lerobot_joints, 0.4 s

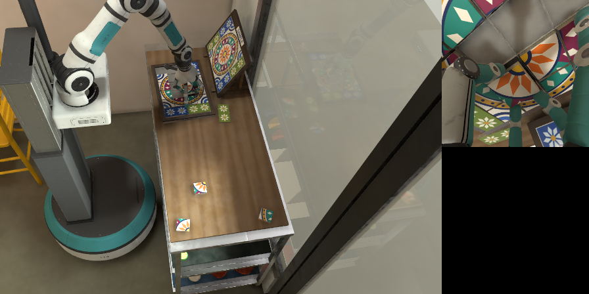R joints -24 40 116 -10 16 30, 515 193 55, 15 1 -99, 99 5 15, 54, tips 0 -35 147, 100 -32 139, 20 28 147, -20 29 146, -100 -32 139. Torso joints 745. Base. Camera 299 -1087 1539, 17 52 -83, 98 -18 9
{"j1.pos": -24.2, "j2.pos": 39.8, "j3.pos": 116.0, "j4.pos": -9.6, "j5.pos": 16.2, "j6.pos": 30.0, "grip.pos": 34, "thumb_x.pos": 0.0, "thumb_y.pos": -34.8, "thumb_z.pos": 146.5, "index_x.pos": 99.6, "index_y.pos": -32.0, "index_z.pos": 139.2, "middle_x.pos": 19.9, "middle_y.pos": 28.0, "middle_z.pos": 146.7, "ring_x.pos": -20.4, "ring_y.pos": 28.6, "ring_z.pos": 146.1, "little_x.pos": -99.7, "little_y.pos": -32.2, "little_z.pos": 139.4, "t1.pos": 744.8, "forward.pos": 0.0, "left.pos": 0.0, "turn_left.pos": 0.0}

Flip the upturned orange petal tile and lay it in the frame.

{"j1.pos": -23.9, "j2.pos": 41.4, "j3.pos": 115.7, "j4.pos": -9.0, "j5.pos": 14.6, "j6.pos": 29.4, "grip.pos": 35, "thumb_x.pos": 0.0, "thumb_y.pos": -35.8, "thumb_z.pos": 146.5, "index_x.pos": 99.6, "index_y.pos": -31.9, "index_z.pos": 139.2, "middle_x.pos": 19.9, "middle_y.pos": 29.0, "middle_z.pos": 146.7, "ring_x.pos": -20.5, "ring_y.pos": 29.7, "ring_z.pos": 146.2, "little_x.pos": -99.6, "little_y.pos": -32.2, "little_z.pos": 139.5, "t1.pos": 744.8, "forward.pos": 0.0, "left.pos": 0.0, "turn_left.pos": 0.0}
